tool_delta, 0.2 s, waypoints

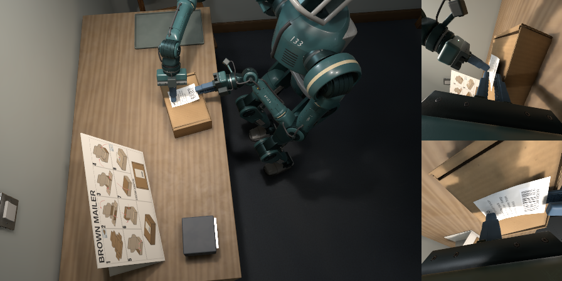R -152 1134 695, -2 91 -41, 100 6 8, 0. L -52 1130 730, -96 21 -15, 20 98 7, 13. Base. Camera 2083, 0 91 41, 100 0 0

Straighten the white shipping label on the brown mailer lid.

R502500505500501500502 L500499485500500500500
